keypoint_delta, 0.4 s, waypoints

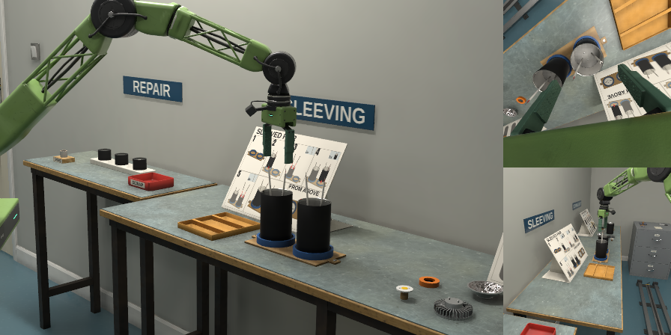R 77 371 1932, 0 100 0, -49 0 87, 104. Base. Camera 627, 0 21 98, 100 -1 0

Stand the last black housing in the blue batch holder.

R501469500 B500500500
